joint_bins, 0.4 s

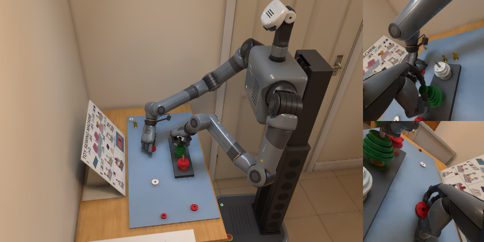R joints 31 25 -37 73 64 -58 -48, 587 -91 7, 0 -1 -100, 31 95 -1, 24, tips 17 19 108, 27 75 109, 6 44 75, -13 40 67. L joints 10 23 -53 117 5 -70 29, 438 -19 107, 0 0 -100, -83 56 0, 11, tips 17 -27 107, 25 -64 109, 6 -44 68, -13 -41 61. Torso joints 757. Base. Camera 542 1134 1181, -7 -78 -63, -100 8 2

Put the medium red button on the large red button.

128 128 128 128 129 128 127 60 128 128 127 128 127 127 128 128 127 128 128 128 126 128 126 122 125 136 128 21 128 128 128 128 127 128 128 128 128 128 128 128 128 128 128 128
